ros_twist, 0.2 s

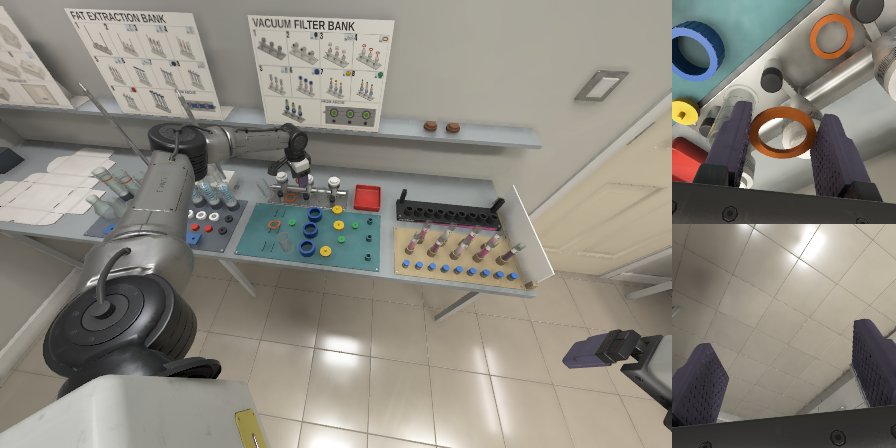R 464 -138 1199, 0 0 -100, 0 -100 0, 94. L 452 666 918, 0 0 -100, 4 100 0, 46. Head 55 54. Camera 201 60 1514, 33 48 -81, 82 -57 0

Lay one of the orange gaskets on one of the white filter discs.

right_twist: {linear: {x: 0.000, y: 0.000, z: 0.000}, angular: {x: 0.00, y: 0.00, z: 0.00}}
right_gripper: {position: 0.094}
left_twist: {linear: {x: 0.159, y: 0.093, z: -0.016}, angular: {x: 0.00, y: 0.00, z: 0.00}}
left_gripper: {position: 0.044}
head: {pan: 0.00, tilt: 0.00}
